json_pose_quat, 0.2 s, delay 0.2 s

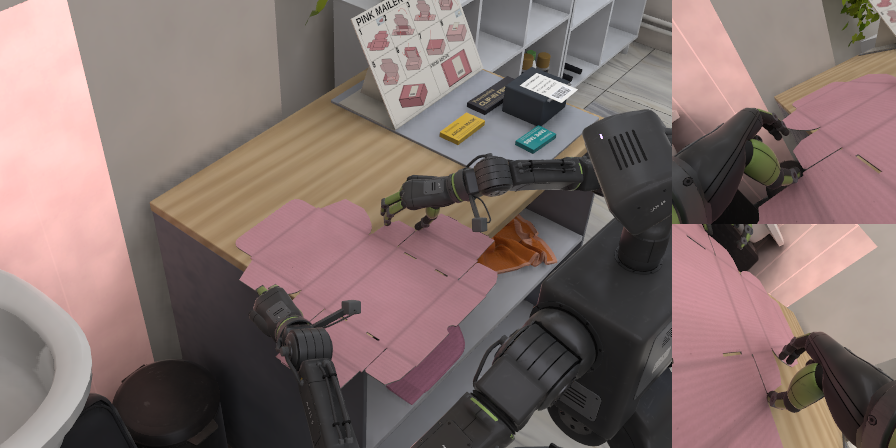R 528 -69 28, 44 3 -90, 65 69 34, 53, tips 16 12 125, 24 80 125, 6 81 125, -10 40 66, -22 39 60. L 515 282 25, 38 -35 -86, -90 8 -44, 53, tips 15 -13 124, 24 -80 125, 6 -81 125, -10 -40 66, -21 -39 59. Base. Camera -306 955 1175, 53 -53 -66, -71 -70 -1
{"right": {"position": [0.528, -0.069, 0.028], "rotation": [0.199, 0.383, 0.896, 0.102], "gripper": 0.053, "thumb": [0.016, 0.012, 0.125], "index": [0.024, 0.080, 0.125], "middle": [0.006, 0.081, 0.125], "ring": [-0.010, 0.040, 0.066], "little": [-0.022, 0.039, 0.060]}, "left": {"position": [0.515, 0.282, 0.025], "rotation": [0.036, -0.624, 0.734, -0.266], "gripper": 0.053, "thumb": [0.015, -0.013, 0.124], "index": [0.024, -0.080, 0.125], "middle": [0.006, -0.081, 0.125], "ring": [-0.010, -0.040, 0.066], "little": [-0.021, -0.039, 0.059]}, "base": [0.000, 0.000, 0.000]}

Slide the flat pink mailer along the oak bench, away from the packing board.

{"right": {"position": [0.517, -0.052, 0.052], "rotation": [0.266, 0.309, 0.907, 0.104], "gripper": 0.054, "thumb": [0.016, 0.012, 0.124], "index": [0.023, 0.080, 0.125], "ring": [-0.010, 0.040, 0.065]}, "left": {"position": [0.556, 0.298, 0.017], "rotation": [-0.086, -0.647, 0.695, -0.302], "little": [-0.020, -0.039, 0.059]}}
